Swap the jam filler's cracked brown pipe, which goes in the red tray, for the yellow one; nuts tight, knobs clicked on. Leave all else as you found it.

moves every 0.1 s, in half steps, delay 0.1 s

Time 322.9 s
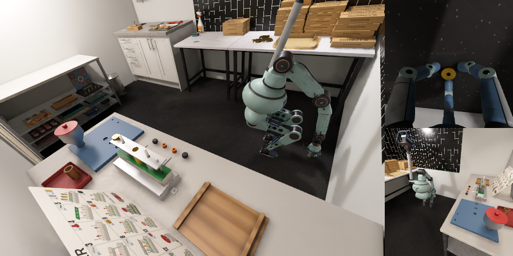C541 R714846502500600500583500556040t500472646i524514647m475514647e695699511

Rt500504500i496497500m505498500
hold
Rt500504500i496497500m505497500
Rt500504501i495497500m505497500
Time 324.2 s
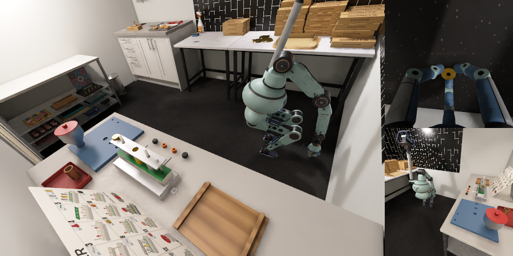C541 R713846502500600500583500556023t500481646i517509646m483510647e695699511

hold
hold
R500486500
R500470500501500503500
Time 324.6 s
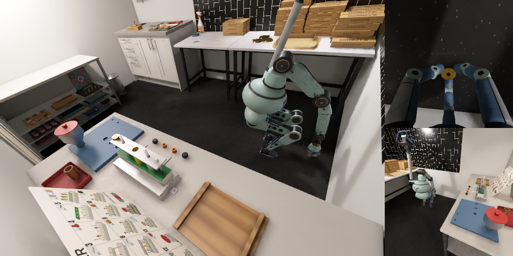C541 R713846502500600500583500556023t500481646i517509646m483510647e695699511

R503454499501500505500
R502440501503500506500
R501426503505500507500
R501418503504500509500
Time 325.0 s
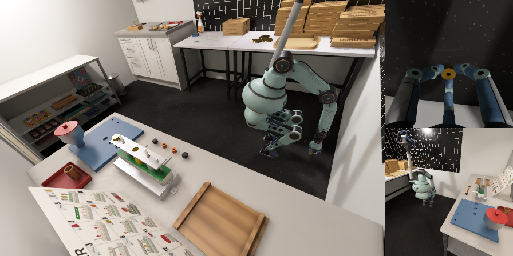C541 R713836502497600501583502556023t500481646i517509646m483510647e703688508

R501412503506500510500
R501412503506500510500
R501408503
R502400501
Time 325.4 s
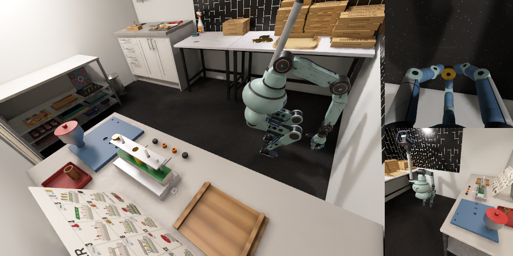C541 R713818503491600505583505556023t500481646i517509646m483510647e712669504

R500396500501500503500
R503392499
R503392499
R503390499
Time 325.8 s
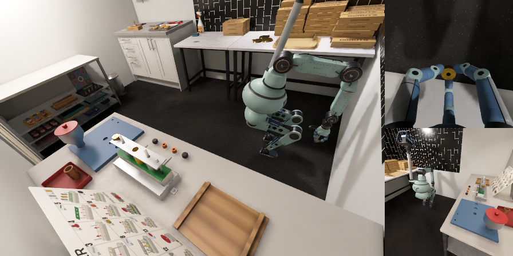C541 R713795503490599505582506556023t500481646i517509646m483510647e717646502

R501394498
R503392499i479490489m522488487
R503394499
R503392499500500500500
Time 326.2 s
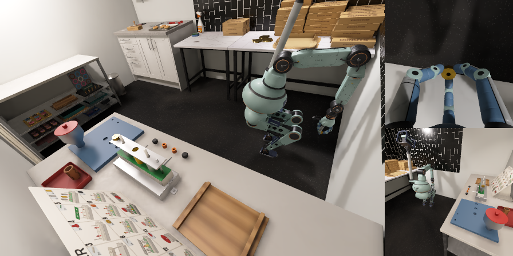C541 R713771503490599505582506556023t500481646i517509646m483510647e716623502

R501392498
R500392500500500500500
R500392500
R501394498500500500500
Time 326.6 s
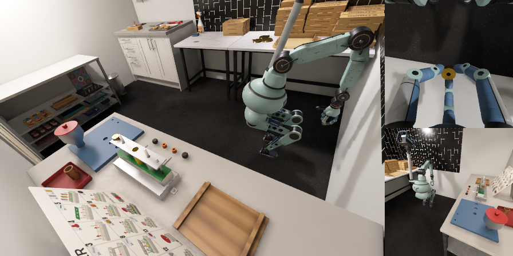C541 R714747503491599504582505556023t500481646i517510646m483510647e710599505

R501392498
R502392501500500500500
R502394501
R503394499499500497500
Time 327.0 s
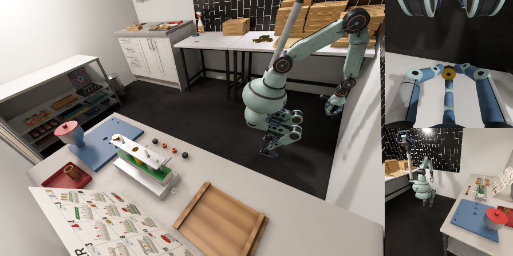C541 R714723503492600504583505556023t500481646i517510646m483510647e699577511

R504392498
R501390498
R504394498498500499500
R504394498498500496500
